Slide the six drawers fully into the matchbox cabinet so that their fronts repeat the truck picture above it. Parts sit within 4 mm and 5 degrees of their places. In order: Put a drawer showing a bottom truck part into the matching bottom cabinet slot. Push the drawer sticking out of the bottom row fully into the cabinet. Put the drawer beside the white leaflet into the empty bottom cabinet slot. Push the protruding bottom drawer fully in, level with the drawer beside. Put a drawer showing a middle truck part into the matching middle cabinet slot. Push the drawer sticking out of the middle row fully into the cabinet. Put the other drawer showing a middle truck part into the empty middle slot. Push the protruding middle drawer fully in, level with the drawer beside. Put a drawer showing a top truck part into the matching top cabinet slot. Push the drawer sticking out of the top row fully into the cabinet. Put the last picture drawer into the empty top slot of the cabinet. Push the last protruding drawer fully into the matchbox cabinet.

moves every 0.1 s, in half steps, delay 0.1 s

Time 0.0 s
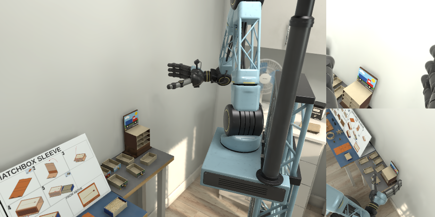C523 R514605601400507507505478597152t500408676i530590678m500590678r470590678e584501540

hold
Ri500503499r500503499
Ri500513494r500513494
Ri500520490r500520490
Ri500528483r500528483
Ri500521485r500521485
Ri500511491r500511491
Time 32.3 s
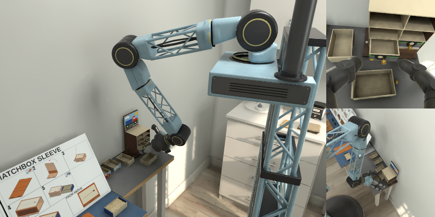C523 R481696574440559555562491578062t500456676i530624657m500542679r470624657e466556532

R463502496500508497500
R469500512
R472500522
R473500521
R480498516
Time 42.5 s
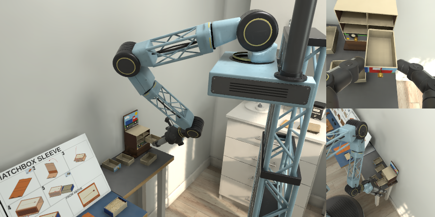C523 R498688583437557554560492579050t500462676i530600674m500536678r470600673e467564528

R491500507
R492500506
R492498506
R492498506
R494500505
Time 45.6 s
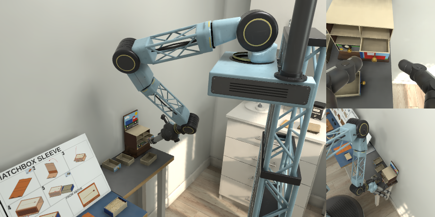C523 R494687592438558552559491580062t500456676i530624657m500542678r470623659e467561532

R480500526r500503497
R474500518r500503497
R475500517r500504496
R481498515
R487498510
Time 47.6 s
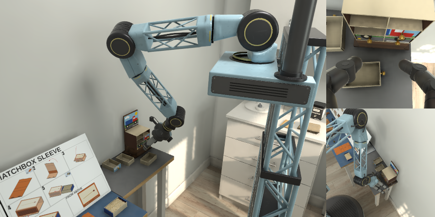C523 R485695578456583535558496581062t500456676i530625657m500542678r470621660e462539526

R471518447476500476500
R478514459481500479500
R485510474486500486500
R492504486
hold
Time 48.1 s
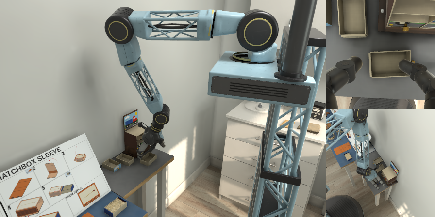C523 R480699567472594521559499581062t500456676i530625657m500542678r470621660e463529529

hold
hold
R496516498499500498500
R492532499e500526500
R498540504499498498500e501538502
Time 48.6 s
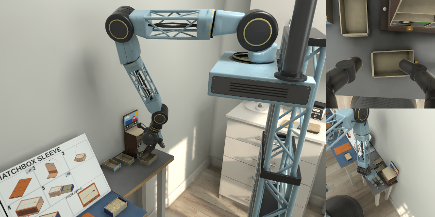C523 R480702566472594520559500581062t500456676i530625657m500542678r470621660e463532530

R506536511
R516520523
R522508534
R523500538e510502535
R524500540e510506533
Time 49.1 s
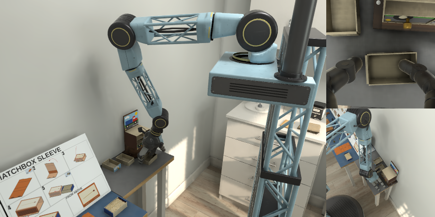C523 R483708573473594520558500581062t500456676i530625657m500542678r470621660e465537537

R523498538
R524500540
R523500538
R523500538e514508534
R523500538e514504534
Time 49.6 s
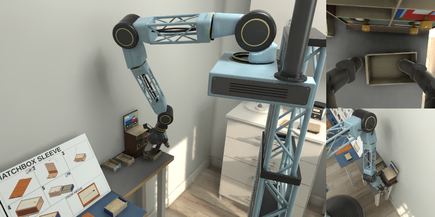C523 R489708582473594519558500582062t500456676i530625657m500542678r470621660e468538546

R521498537e514500534
R513488523e509492521
R506476508e501480504
R504464502504488505500e496478495
R507460505505474509500e496486495
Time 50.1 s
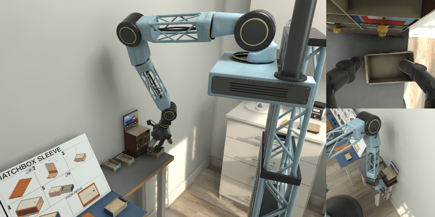C523 R492704588472594519557500582062t500456676i530625657m500542678r470621660e470535551

R513472513508460514500e501516502
R516490518509448518500e507548509
R520500520510440523500e517572522
R519504521507438525500e527580535
R520504522505438526500e535578544
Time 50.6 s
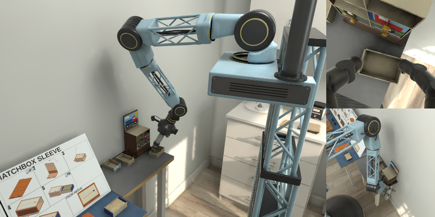C523 R495699592453588510516498599062t500456676i530625657m500542678r470621660e472547554

R520504522501438527500e540576547
R519504521498438527500e546578548
R520506522495438527500e550576547
R519504524493438526500e553576545
R519504524490440526500
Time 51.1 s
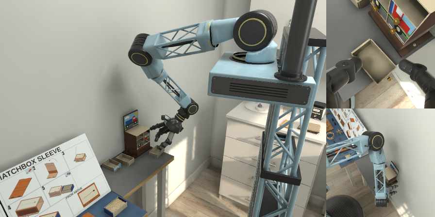C523 R499700597438575476460495591062t500456676i530625657m500542678r470621660e484567565

R517504522489442524500
R515504522488446520500
R510502515490458513500e544532537
R505502509495472509500e534506537
R502500506497486505500e521496527
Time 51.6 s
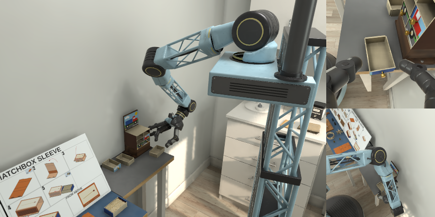C523 R502701601448561440422493562062t500456676i530625657m500542678r470621660e496577575

hold
hold
hold
Re502494506
R500500500e506482518
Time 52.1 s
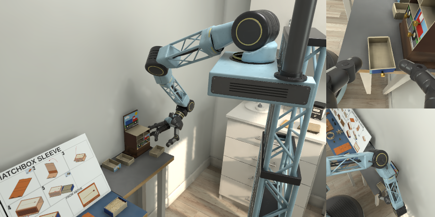C523 R503701602448560439420493560062t500456676i530625657m500542678r470621660e497577577

R498500501e510474525
Re511472527
R495504504501498502500e515474529
R491514507501496502500e519492524
R487524506501496502500e515508509
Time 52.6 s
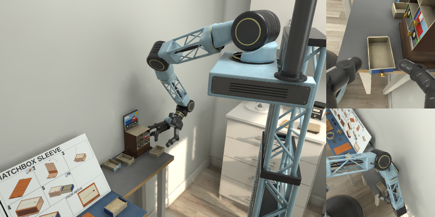C523 R502702602448560439420492560062t500456676i530625657m500542678r470621660e501571584

R485532491
R486530486
R490526487502500499500
R497518492t500503500m500497500r500503497
R499508498t500505500m500495500
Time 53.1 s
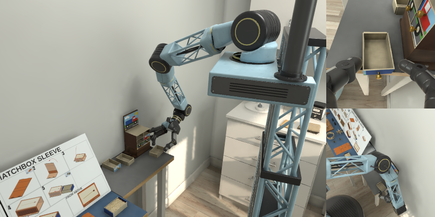C523 R499709600450560438419492558062t500456676i530625657m500542678r470621660e503576583

R498502501
Rt500505500m500495500r500504496
Rt500505500m500495500
Rt500501500m500499500
Rt500503499i500498502m500495499r500503497
R501488502t500504499i500493506m500492498r500499501
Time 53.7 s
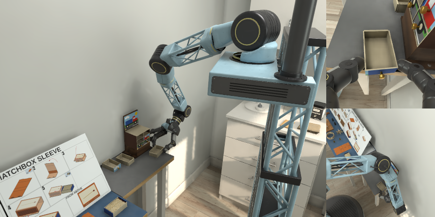C523 R499710600449560438419492558053t500461676i530625657m500537678r470620661e503576583

R502470503r500496503
R505454496500512500500t500505499i500492506r500495504
R506446482498532501500i500492506r500495504
R502452468498550501500i500492506m500493499r500495504
R499466457498560501500i500492505r500497502e487444510
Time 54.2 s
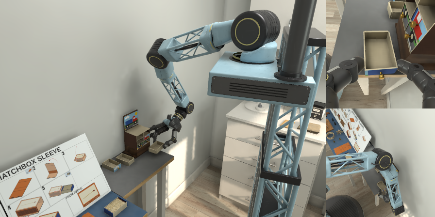C523 R500699597437560451434492575051t500461676i530613667m500536678r470613667e498564585

R496476450498564501500e496458511
R495482448498564501500i500495503r500499500e501462514
R495484448498566501500i500494503r500498501e508472517
R495484448498568501500i500494503r500496503e511478517
R492484448498568501500r500494504e514484517
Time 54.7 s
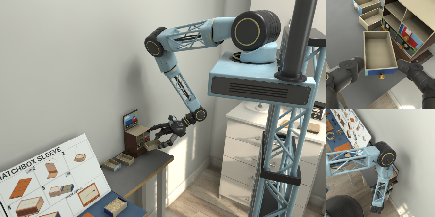C523 R499694585419559497490491599051t500461676i530602672m500536678r470610669e499554588

R489484447500566503500i500498501r500496502e515496516
R489484450500566503500r500500499e521508517
R487484451498568501500r500499500e524514517
R482484458500566500500r500496502e520518512
R477486465501564502500
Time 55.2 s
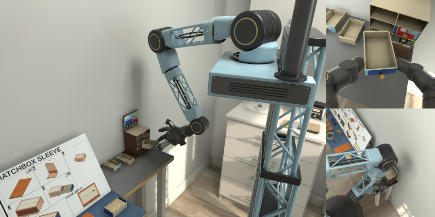C523 R496690572432558545549491587051t500461676i530600673m500536678r470604671e504555593

R471488479501552502500r500495502
R468492498500532500500
R472496507500514500500
hold
R497500502
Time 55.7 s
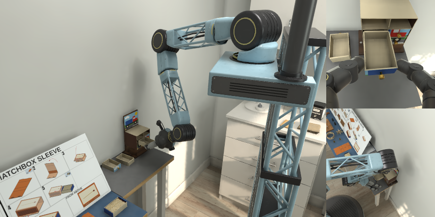C523 R490688571446558562571491570051t500461676i530600673m500536678r470599674e506557594

hold
hold
R498500501501500502500
R498500504
R497500505502498503500
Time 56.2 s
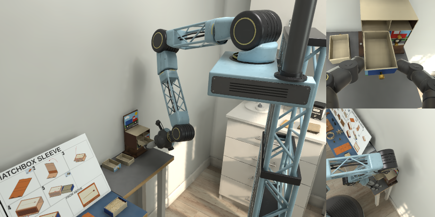C523 R490688571446557562571491570051t500461676i530600673m500536678r470599674e506557594

R495500507
R500500500500500500500
R500500497500500500500
hold
hold
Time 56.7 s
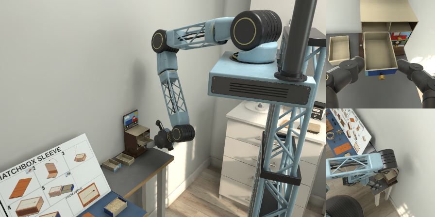C523 R490688571445556562570491571051t500462676i530600673m500536678r470599674e506558594

hold
hold
R506500498501500502500
R508500497
R505500496
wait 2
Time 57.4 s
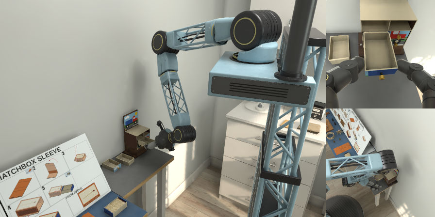C523 R491688571444555562570492571051t500462676i530600673m500536678r470599674e506559594

hold
R498500501
R495500504
R492498506501500502500
R491498505
R491500505
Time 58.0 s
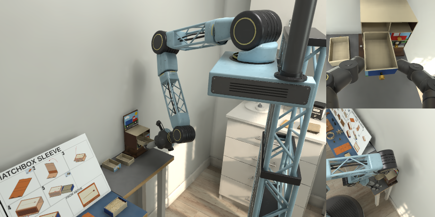C523 R489688572444555562570492571051t500462676i530600673m500536678r470599674e506558594

R500500500
hold
hold
hold
hold
hold
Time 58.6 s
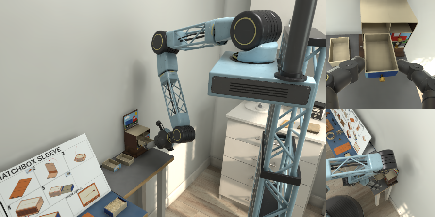C523 R489688572444554562570492571050t500462676i530600673m500536678r470599674e506559594

R505500496
R509500493
hold
hold
hold
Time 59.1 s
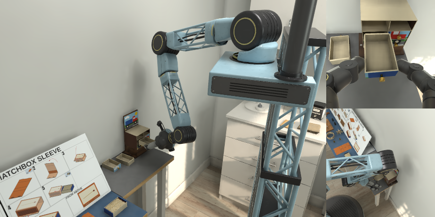C523 R491688571444554562570492571050t500462676i530600673m500536678r470599674e506559594

R498500501
R495498504500500503500
R494498505500498503500
R494500505500498503500
R492500503500498503500
R491500505
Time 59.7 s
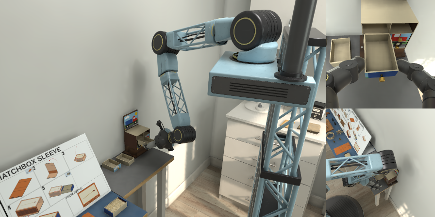C523 R489688572442553561569494572050t500462676i530600673m500536678r470599674e506559594

R492498506
R491498507
R489500509
R489500509
R491500507
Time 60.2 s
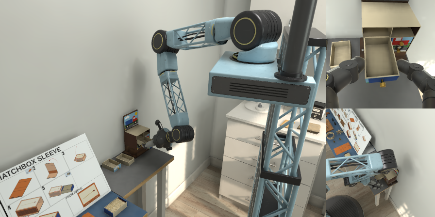C523 R486688574442553561569494572050t500462676i530600673m500536678r470599674e506557594

R503500498
hold
hold
hold
hold
hold
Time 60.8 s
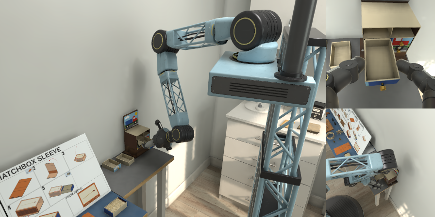C523 R487688573442553561569494572050t500462676i530600673m500536678r470599674e506558594

R506500495
R511500491
R514500489
R514500492
hold
R502500499
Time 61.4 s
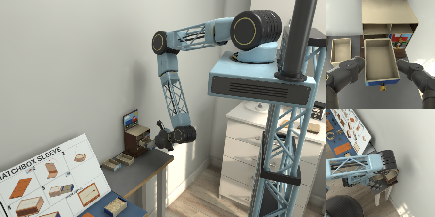C523 R490688571442553561569494572050t500462676i530600673m500536678r470599674e507559594

hold
hold
R498500501
R495502504498498501500
R492504506
R492504506
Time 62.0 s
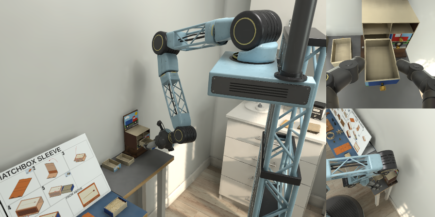C523 R489688572441553560569495572050t500462676i530600673m500536678r470599674e507559594

R492504506
R492504506500498500500
R492504506
R491502507
R489500506499500498500
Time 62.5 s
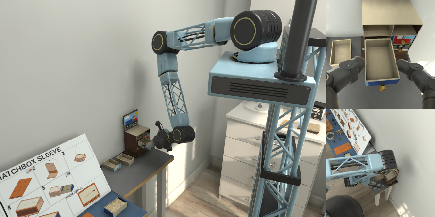C523 R486690574440553560568495573050t500462676i530600673m500536678r470599674e506558594

R491500505
R492500506
R492500506
R492500506
hold
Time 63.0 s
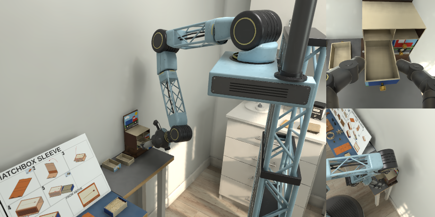C523 R484690575441554560568495573050t500462676i530600673m500536678r470599674e506557594

hold
hold
R487498510
R472498519
R467498523
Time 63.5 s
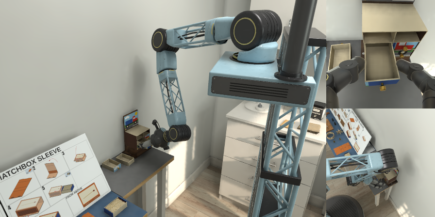C523 R481689577441554560568495573050t500462676i530600673m500536678r470599674e506555595

R472498519t500503499m500494499
R484500512t500501500m500498500
Rt500499500m500501500
hold
Rt500499500m500501500
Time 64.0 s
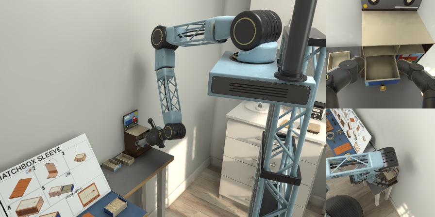C523 R477689580441554560568495573054t500461676i530600673m500538678r470599674e505553595

Rt500499500m500501500
Rt500496500m500503500
Rt500495500m500504500
Rt500496500i500506497r500506497
Ri500514492r500515491
R502500499i500518488r500519488
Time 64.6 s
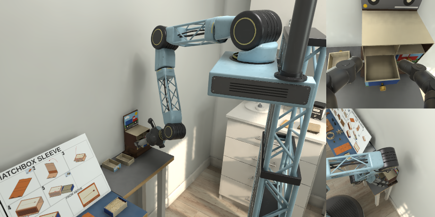C523 R477689580441554560568495573062t500456676i530610668m500541678r470609668e505553595

R514498489i500515489r500516489
R530498479i500510492r500510493
R537500473i500506495r500506495
R539502469i500504497r500503497
R529502469499500498500r500502498
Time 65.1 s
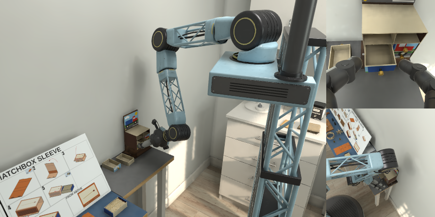C523 R485689575441554559568495573062t500456676i530623658m500542678r470623658e506557595

R516502469498498494500i500501499
R492506473497494490500
R471508479497492487500
R462504497497496490500i500503497
R467500513
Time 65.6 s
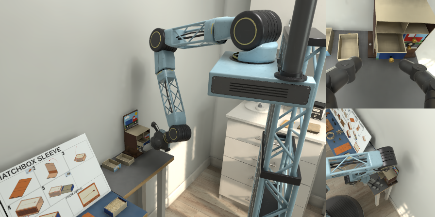C523 R481691570443560556565491576062t500456676i530621660m500542678r470624657e503554592

R470500521
R473500521e493482498
R470500521500498500500
R472498519
R481500515
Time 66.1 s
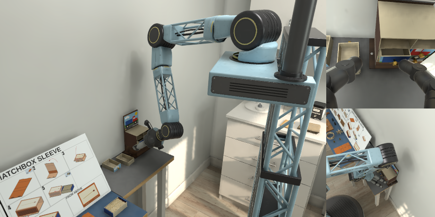C523 R474691574443561556564491576062t500456676i530622660m500542678r470624657e501549592

R489500509
R491500505
R491498505
hold
hold
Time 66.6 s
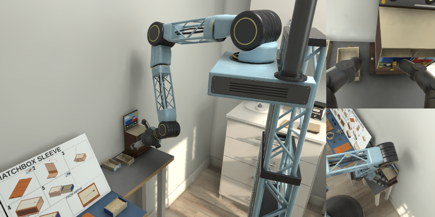C523 R472691576443561556565491576062t500456676i530622660m500541678r470624657e501548592

hold
R509502493499502498500m500501500
R519504482493506495500
R510514480482516486500
R489522486471528479500
R474526493463534476500
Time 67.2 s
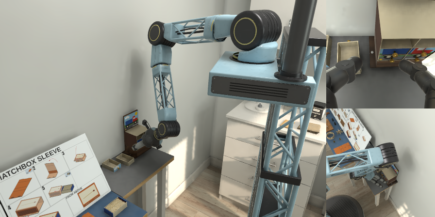C523 R474693573452569555570493571063t500456676i530622660m500542678r470624657e503546594

R466526496459536477500
R466524499457536481500
R469522499459532484500
R476518499467524488500
R483510501477516493500
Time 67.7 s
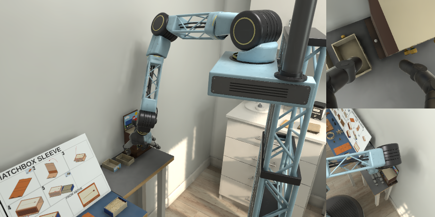C523 R467701571482591537589499546063t500456676i530622660m500542678r470624657e506539598

R490504500
hold
hold
R500500500499500498500
hold
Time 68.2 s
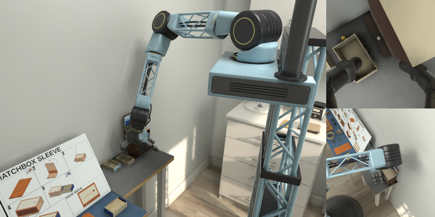C523 R466702571485594531591500542063t500456676i530622660m500542678r470624657e507538598

hold
hold
hold
R505516496
R508534494
R513540490
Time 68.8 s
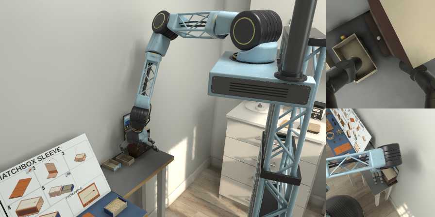C523 R466704570486594531591500541063t500456676i530622659m500542678r470624657e506541598

R517534489
R528518483
R534506478
R537500476
R539500475
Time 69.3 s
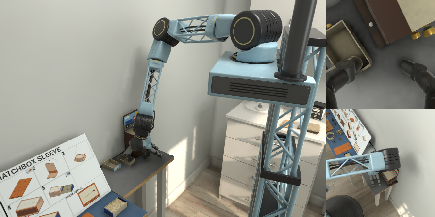C523 R474710566486594531591500542063t500456676i530622659m500542678r470624657e508547599

R540500476
R538500477
R540500476
R540500476
R540502476
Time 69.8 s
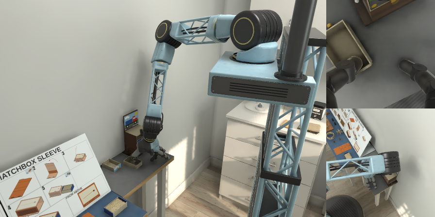C523 R484710560486594531591500542063t500456676i530622659m500542678r470624657e512550600

R539502475
R540500476
R540500476
R540500476e518522506
R537500476e514520504
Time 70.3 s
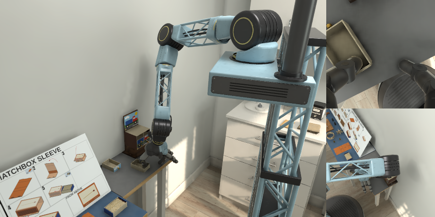C523 R495710553486594531591500542063t500456676i530622660m500542678r470624657e515554602

R528496483e507510502
R517490489
R502468496496498498500
R491448502492492496500e504440515
R475460510481484489500e522428528
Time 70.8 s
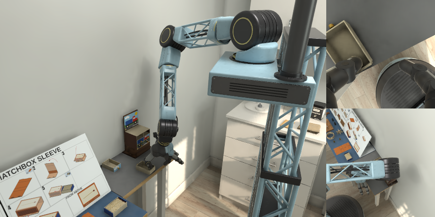C523 R499705551486595529590500543063t500456676i530622659m500542678r470624657e516549604

R461484513471478482500e535440531
R457496513468476482500e520446520
R466498509473480485500e489448499
R475500504480484488500e465454482
R480500503484486490500
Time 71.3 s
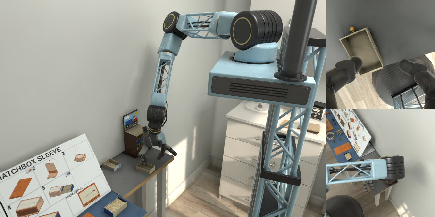C523 R491702552496600506581499558063t500456676i530622659m500542678r470624657e517536606

R481500502486488488500
R482502504486488488500
R481502502486488488500
R480500503487490490500e428464437
R481498505490490490500e455478459
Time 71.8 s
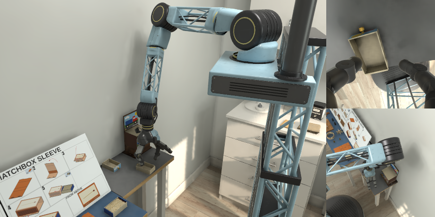C523 R486702553506600493575500567063t500456676i530622659m500542678r470624657e500525593

R485500504491492492500e480498480
R485500504493492491500
R487500503493492491500
R490500503491492492500
R488500504492494493500
